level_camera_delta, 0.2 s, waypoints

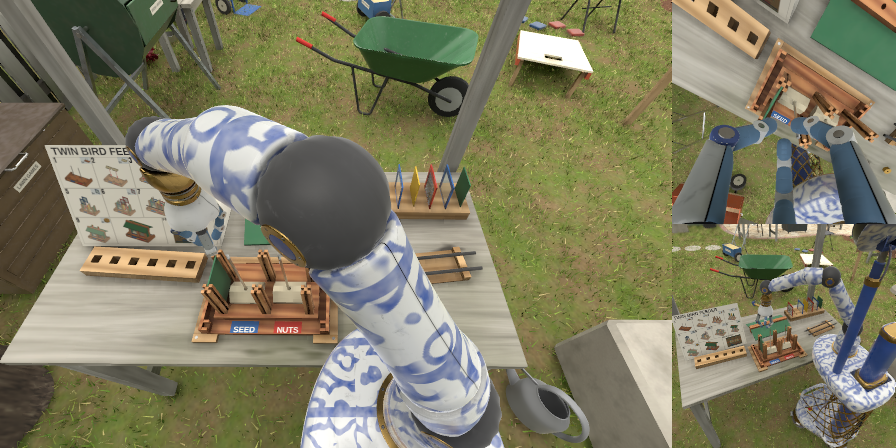R -262 528 341, -6 100 1, 100 6 -1, 20, tips 0 -18 146, 15 9 147, -16 9 147. Base. Head 0 54. Camera 1593, 0 81 59, 100 0 0

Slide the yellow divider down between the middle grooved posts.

R541499527500500500499t500500500i500501500m500500500 B500500500 E500500
